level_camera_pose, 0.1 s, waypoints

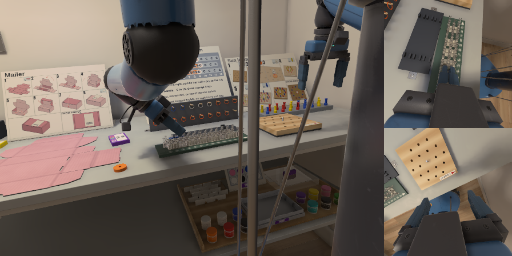R 374 87 649, 1 99 14, 100 0 -2, 94. L -54 191 625, 64 74 20, 29 0 -96, 6. Base. Camera 250, -2 28 96, 100 8 0
R594522412501599514600500498094 L487548406564574520529500404006 B500500500

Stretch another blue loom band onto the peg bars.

L487549406564575520529500404008
